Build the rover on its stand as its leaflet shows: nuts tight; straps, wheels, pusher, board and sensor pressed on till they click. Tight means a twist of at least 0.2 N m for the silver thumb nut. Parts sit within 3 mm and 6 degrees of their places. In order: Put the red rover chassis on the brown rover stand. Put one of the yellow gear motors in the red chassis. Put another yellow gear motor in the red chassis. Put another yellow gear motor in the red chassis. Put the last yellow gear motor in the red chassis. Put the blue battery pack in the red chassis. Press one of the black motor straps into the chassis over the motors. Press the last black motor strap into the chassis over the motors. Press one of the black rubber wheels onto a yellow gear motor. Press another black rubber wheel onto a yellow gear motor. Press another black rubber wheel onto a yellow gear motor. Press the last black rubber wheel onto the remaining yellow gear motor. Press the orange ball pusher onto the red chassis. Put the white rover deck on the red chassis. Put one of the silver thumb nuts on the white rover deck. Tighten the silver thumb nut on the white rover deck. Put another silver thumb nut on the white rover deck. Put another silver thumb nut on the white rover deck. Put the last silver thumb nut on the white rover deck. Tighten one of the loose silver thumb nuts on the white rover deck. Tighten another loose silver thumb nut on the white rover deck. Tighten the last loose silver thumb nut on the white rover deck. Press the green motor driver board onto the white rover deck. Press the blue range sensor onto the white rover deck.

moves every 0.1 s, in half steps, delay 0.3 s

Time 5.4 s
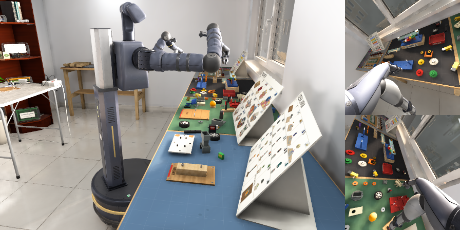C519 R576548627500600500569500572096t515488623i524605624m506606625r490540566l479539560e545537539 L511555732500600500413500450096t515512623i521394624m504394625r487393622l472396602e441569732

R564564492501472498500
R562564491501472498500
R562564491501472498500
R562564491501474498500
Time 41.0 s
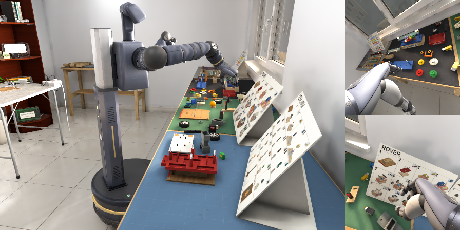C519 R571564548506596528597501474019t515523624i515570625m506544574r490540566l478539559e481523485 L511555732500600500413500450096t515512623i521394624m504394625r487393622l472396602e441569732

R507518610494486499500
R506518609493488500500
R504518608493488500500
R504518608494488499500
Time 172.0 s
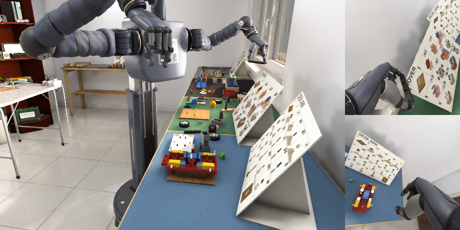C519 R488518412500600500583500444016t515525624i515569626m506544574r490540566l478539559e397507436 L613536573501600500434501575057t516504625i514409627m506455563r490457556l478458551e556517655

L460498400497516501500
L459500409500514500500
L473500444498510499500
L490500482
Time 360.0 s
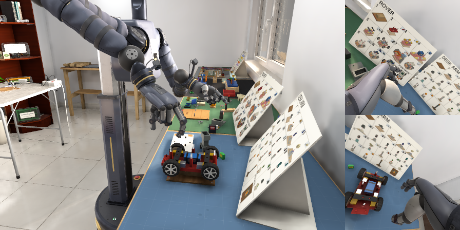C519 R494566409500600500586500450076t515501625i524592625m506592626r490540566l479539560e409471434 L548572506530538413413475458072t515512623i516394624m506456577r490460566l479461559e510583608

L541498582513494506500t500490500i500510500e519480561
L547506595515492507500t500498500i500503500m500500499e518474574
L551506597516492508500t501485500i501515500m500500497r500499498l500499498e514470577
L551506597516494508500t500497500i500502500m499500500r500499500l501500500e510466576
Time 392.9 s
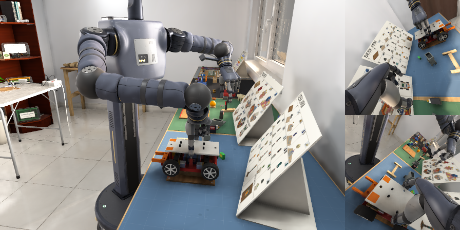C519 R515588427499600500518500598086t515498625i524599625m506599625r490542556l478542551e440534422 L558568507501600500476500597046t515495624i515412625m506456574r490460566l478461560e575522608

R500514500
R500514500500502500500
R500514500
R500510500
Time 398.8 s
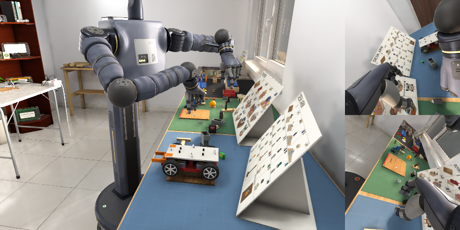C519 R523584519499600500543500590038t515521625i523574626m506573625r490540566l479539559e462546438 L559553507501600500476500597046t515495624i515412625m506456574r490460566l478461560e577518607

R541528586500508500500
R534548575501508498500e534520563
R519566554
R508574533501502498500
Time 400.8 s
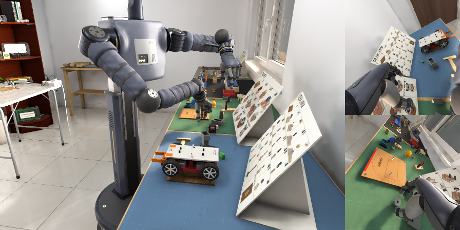C519 R536609548500600500552500586038t515520625i523574626m506573625r490540566l479539560e475561465 L559553507501600500476500597046t515495624i515412625m506456574r490460566l478461560e576518607

R500504500
Rt500500499
Rt500506500i500495500m500496500
Ri500494500m500495500
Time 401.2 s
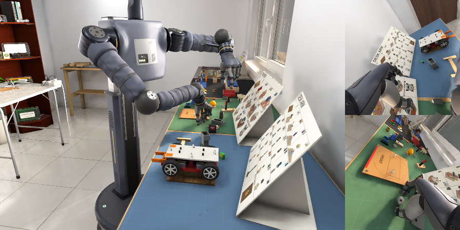C519 R536612548500600500552500586039t515520625i523574626m506573625r490540566l479539560e474562466 L558553507501600500476500597046t515495624i515412625m506456574r490460566l478461560e576518607

Ri500494500m500495500
Rt500506500i500493500m500495500
R500502500t500506499i500494499m500495500
Rt500507499i500493499m500495500
R500500500500500500500t500507500i500494500m500495500
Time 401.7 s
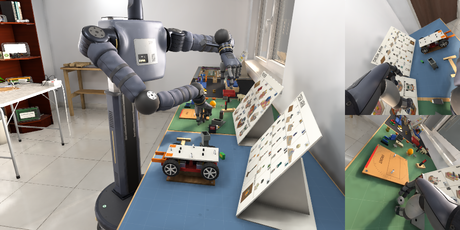C519 R536612548500600500552500586030t515523625i523568626m506568625r490540566l479539560e474562466 L558553507501600500476500597046t515495624i515412625m506456574r490460566l478461560e576518607

R500496500t500505500m500495500
R500490500t500499500i500501500m500495500
R500474500t500506498i500497499m500498499
R500460500t501512497i499494498m500497498r500500498l500500498
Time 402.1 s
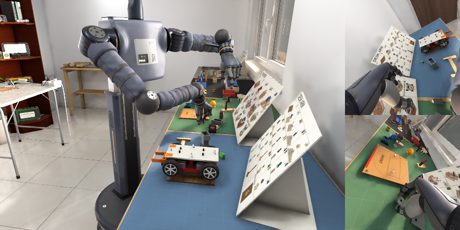C519 R536612548500600500552500586019t515528625i524562626m506562625r490540566l479539560e474562466 L559553507501600500476500597046t515495624i515412625m506456574r490460566l478461560e576518607

R500454500t501514496r500500497
R500460500t501512497i499494498m500496498l501500497
R500474500r500500497
Rm500495498r500500497l501501498
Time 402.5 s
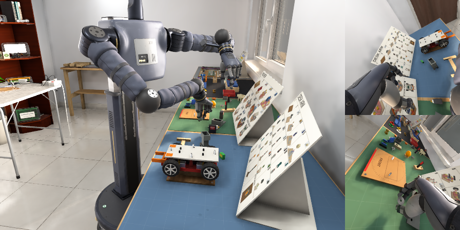C519 R536605548500600500552500586018t515529624i524561626m506562625r490540564l478539558e475560464 L559553507501600500476500597046t515495624i515412625m506456574r490460566l478461560e576518607

Rl501500498
Rr500500497l500500498
hold
Rr500501497l500500498
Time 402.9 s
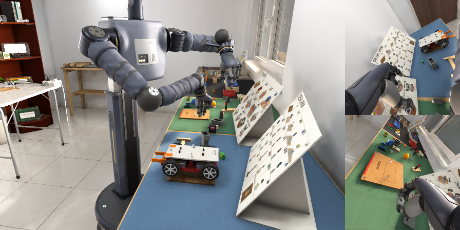C519 R536602547500600500552500586017t515529624i524562626m507562625r490540561l479540555e476558464 L559553507501600500476500597046t515495624i515412625m506456574r490460566l478461560e576518607

hold
Rr500501498l500501498
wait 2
R499496502t502511497r499501499l500501499 L500496500
R499486502e503484499 L500484500e500480500
R500470500e501468498 L498470499e500466500
R500456500r500502499e500458500 L498456499e500458500
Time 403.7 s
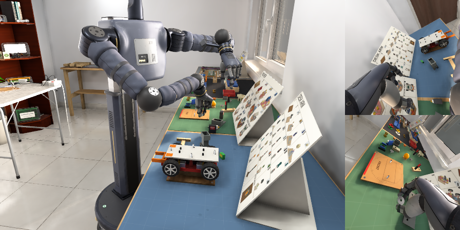C519 R536602548500600500552500586017t515529624i524562626m507562625r490541557l478541552e476558464 L559553507501600500476500597046t515495624i515412625m506456574r490460566l478461560e576518607

R498446499e503454499 L497448501e501456498
R498452499e503456499 L500452500e500458500
R500458500e500460500 L500458500e500460500
R500462500e499460502 L500462500e500460500
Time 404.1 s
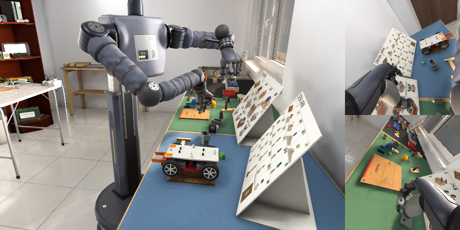C519 R537595548500600500552500586017t515529624i524562626m507562625r490542556l478541551e477552464 L558547507501600500476500597046t515495624i515412625m506456574r490460566l478461560e577511607

R500460500e500458500 L500460500e500458500
R500460500e500458500 L498460499e500458500
R500460500e500460500 L498460499e500458500
R500468500e499464502 L500468500e499462502
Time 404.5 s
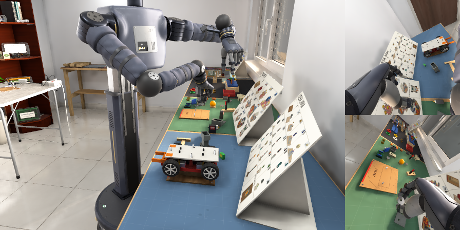C519 R536585548500600500552500586017t515529624i524562626m507562625r490543555l478541551e477543464 L559537507501600500476500597046t515495624i515412625m506456574r490460566l478461560e577502607

R500484500e497476501 L500482500e498474503
R498496499
L500500500
R500498500
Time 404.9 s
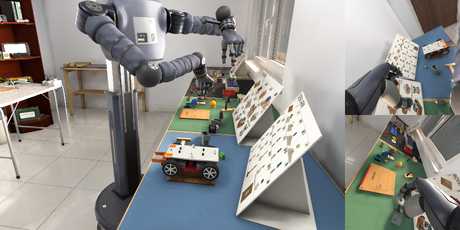C519 R536577548500600500552500586017t515529624i524562626m507562625r490543555l478541551e477534464 L558529507501600500476500597046t515495624i515412625m506456574r490460566l478461560e577493607

hold
hold
hold
hold
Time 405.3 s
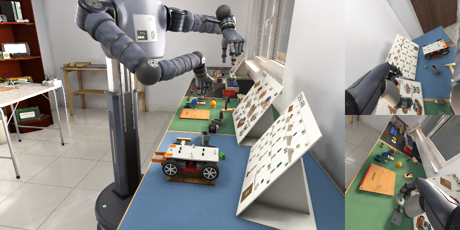C519 R536577548500600500552500586017t515529624i524562626m507562625r490543555l478541551e476533464 L559528507501600500476500597046t515495624i515412625m506456574r490460566l478461560e577492607

hold
R494490480500492500500
R486484458500484500500
R479490438500476500500i498493498m499494498
R475498426502470501500
R475502422501468503500t502512497i499492497
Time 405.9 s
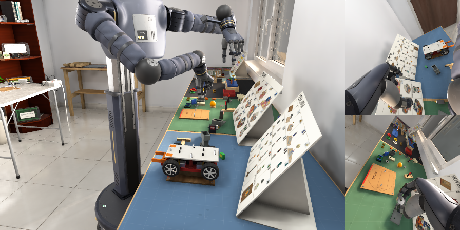C519 R536575545500600500548500588017t515529624i524562626m507562625r490543555l478541551e476533462 L559528507501600500476500597046t515495624i515412625m506456574r490460566l478461560e577492607

R474504423499468502500t501514496m500494497
R474506423499468502500t501515496i499491497
R474504423502470501500
R474504423502470501500
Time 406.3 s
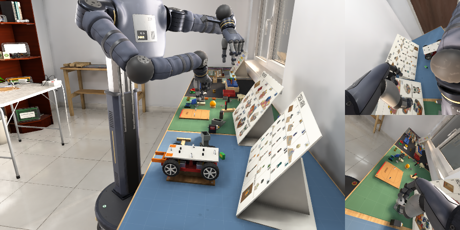C519 R530575529500600500528500596017t516529624i524561625m506561625r490543555l478541551e471529451 L558528507501600500476500597046t515495624i515412625m506456574r490460566l478461560e577492607

R474504423499468502500
R474504423499468502500
R474504423499468502500
R474504423499468502500
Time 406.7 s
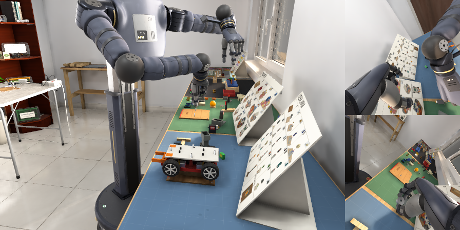C519 R524576512500600501504499600017t515529624i524561625m506561625r490543555l478541551e464527443 L558528507501600500476500597046t515495624i515412625m506456574r490460566l478461560e577492607

R474504423499468502500
R474506423499468502500e486480480
R476504424499468502500e488478481
R476504424499468502500e489482484
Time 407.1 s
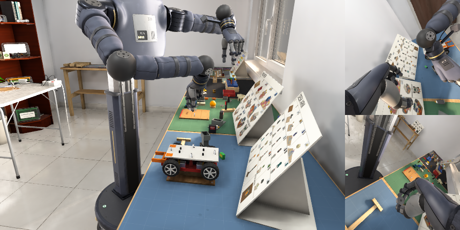C519 R518577493499600500477500597017t515529624i524561625m506561625r490543555l478541551e457524436 L559528507501600500476500597046t515495624i515412625m506456574r490460566l478461560e577492607

R473504425499468502500e489484484
R474504423499468502500e491482485
R474504423499468502500t501514496i498493498e492480486
R474504423499470502500t501515496i498492498
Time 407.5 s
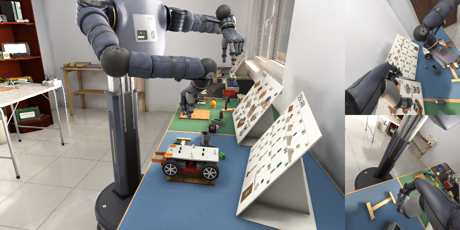C519 R512578476498600499454500589017t515529624i524561625m506561625r490543555l478541551e455519432 L559528507501600500476500597046t515495624i515412625m506456574r490460566l478461560e577492607

R474504423499470502500
R473504425499468502500t501514497
R474504423499468502500t501515496
R474504423499468502500t501513496i499493497m500495498
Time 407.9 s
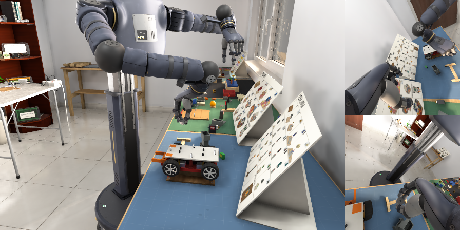C519 R507579461498600499437499578017t515529624i524561626m506561625r490543555l478541551e453516430 L559528507501600500476500597046t515495624i515412625m506456574r490460566l478461560e577492607

R475506426497468501500t501515496i498492497m500494498e497470486
R475508426497468501500e499464486
R477510430500472500500e495476490
R483524452500480500500
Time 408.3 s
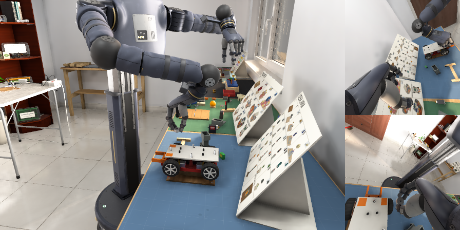C519 R501580445498600498420499560017t515529625i524561625m506561625r490543555l478541551e451514427 L559528507501600500476500597046t515495624i515412625m506456574r490460566l478461560e577492607

R491534473500488500500
R496526491
R499508497
R500500500497500501500
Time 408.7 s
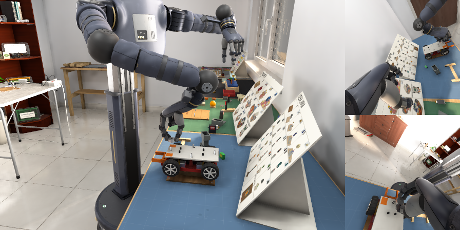C519 R497585431498600498410499544017t515529625i523561625m506561625r490543555l478541551e450510426 L558528507501600500476500597046t515495624i515412625m506456574r490460566l478461560e577492607

hold
hold
hold
hold
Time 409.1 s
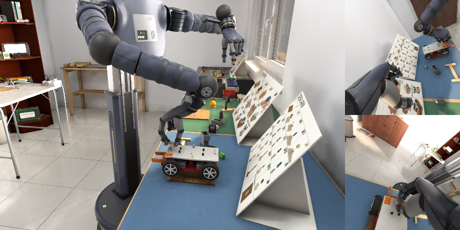C519 R497586431498600497410499543017t515529625i523561625m506561625r490543555l478541551e450510426 L559528507501600500476500597046t515495624i515412625m506456574r490460566l478461560e577492607

hold
R499500502504500498500
R497500501508500495500
R496506500
R498512499
R500514500
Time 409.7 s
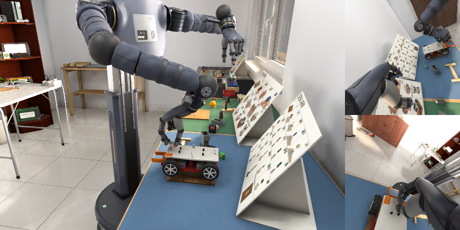C519 R497586431499600499410499543017t515529625i523561625m506561625r490543555l478541551e450510426 L559528507501600500476500597046t515495624i515412625m506456574r490460566l478461560e577492607

R500512500
R500508500
hold
hold
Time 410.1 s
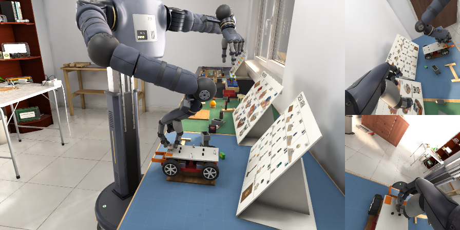C519 R496589431500600500410500543017t515529625i523561625m506561625r490543555l478541551e449512426 L559528507501600500476500597046t515495624i515412625m506456574r490460566l478461560e577492607

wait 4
R500500500t500508498i500496499m500497499
Rt500501500i500499500m500499500
R503502499t500499500i500502500m500502500
R506504499t500497500i499503500m500503500
R504504498t500496500i499504500m500504500
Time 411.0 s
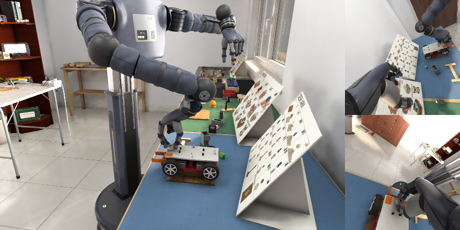C519 R496589431500600500410500543017t515529625i524561625m506561625r490543555l478541551e449512426 L558528507501600500476500597046t515495624i515412625m506456574r490460566l478461560e577492607

R504504498t500493500i500508500m500508500r500499502l500499501
Rt500494500i500510500m500510500r500496504l501497503
Ri500507500r500499505l501498505
Ri500502500m500502500r500499503l501499503
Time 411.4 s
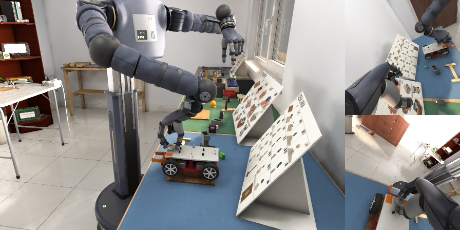C519 R497590431500600500410500543028t515524625i523567626m506567625r490543556l478541551e450512427 L558528507501600500476500597046t515495624i515412625m506456574r490460566l478461560e577492607

Rr500500506l500500502
Rt500496500l500501503
Rr500500504
Rr500500502l500500503
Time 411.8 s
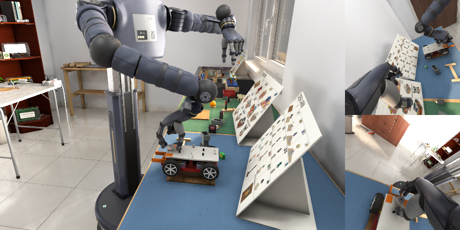C519 R497590431500600500410500543036t515523625i523573626m506574625r490541561l479539555e450512427 L558528507501600500476500597046t515495624i515412625m506456574r490460566l478461560e577492607

R500500500
Rt499496500
Rl501500501
hold
Rt500502500i500495500m500496500
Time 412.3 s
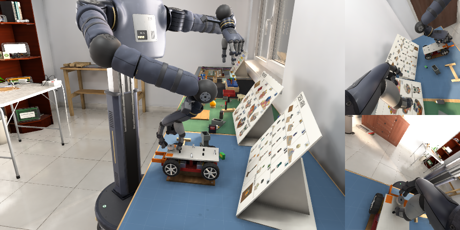C519 R497590431500600500410500543037t515521624i523573626m506573625r490540566l479539560e450512427 L558528507501600500476500597046t515495624i515412625m506456574r490460566l478461560e577492607

Rt500511500i500488500m500488500
R500502500t500508500i500494500m500492500
R500502500501502498500t500509499i500495499m500496499r500500499l500500499
Rt501516495i499491497m500494497r500500497l500500497
R500500500500506500500t503525490i498487495m500489494
R500500500499514502500i498487495m500488494r500500497l501500497
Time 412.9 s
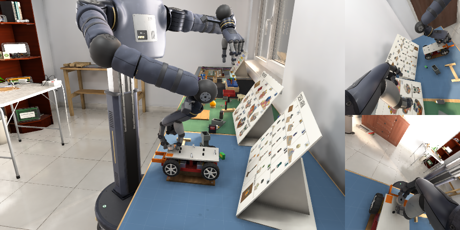C519 R497590431500600500410500544021t515529624i524565626m506565626r490540566l479539560e450512427 L559528507501600500476500597046t515495624i515412625m506456574r490460566l478461560e577492607

R500498500500532500500t503525490i498485495m499487495r500500497l501501498
R498498499500550500500l501501498
R498498499500574500500t503523491r500500497l500500498e462504489
R498500499498592499500t503522492i497487496m500488496l500500498
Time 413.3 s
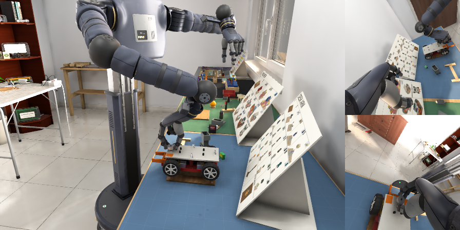C519 R497590430500600500413500549016t515533623i524564625m506564624r490540563l479539557e450513427 L559528507501600500476500597046t515495624i515412625m506456574r490460566l478461560e577492607

R498500499498600499500t503520493m500490496r500501497l500500498
R497500498501602498500t503519493i498489496m500491496l500501498e414506483
R498500499501602498500t502517494i498489496m500492496r500501498l500501498
R498500499500602500500t502516495i499490497m501492497r500501498
